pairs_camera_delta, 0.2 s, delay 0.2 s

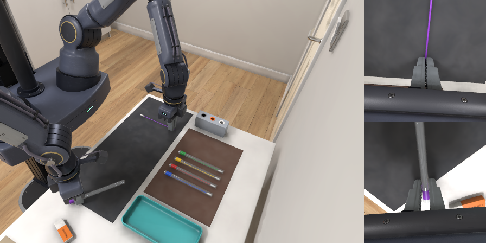R -285 207 673, -7 71 70, 46 65 -61, 11. L -38 18 891, -7 71 70, 47 -59 65, 1. Camera 651, 6 -71 -70

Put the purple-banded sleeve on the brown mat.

R: position x=+1 y=-6 z=-6 grip=-11 | L: position x=+1 y=-7 z=-7 rotation rx=-0.1 ry=+0.0 rz=+0.1 grip=-1
